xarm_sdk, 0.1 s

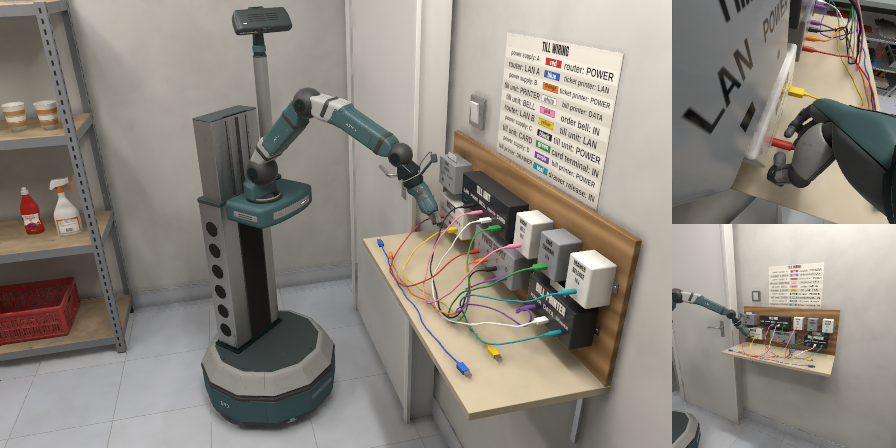R 732 59 953, 19 56 -81, 60 -71 -36, 15, tips 16 25 106, 17 69 108, 6 43 69. Base. Camera 1376 -1411 1664, -53 74 -41, 82 56 -3
arm.set_servo_cartesian([731.7, 58.5, 953.0, -156.3, -28.1, 28.4])
arm.set_gripper_position(137)
arm.move_thumb(15.8, 25.4, 106.3)
arm.move_index(17.0, 68.7, 107.8)
arm.move_middle(6.2, 43.1, 69.4)
base.move(0.0, 0.0, 0.0)

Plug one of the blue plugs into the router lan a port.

arm.set_servo_cartesian([731.6, 58.3, 953.1, -156.2, -28.1, 28.4])
arm.set_gripper_position(120)
arm.move_thumb(17.1, 26.7, 106.4)
arm.move_index(17.0, 66.7, 107.8)
arm.move_middle(6.2, 43.6, 72.8)
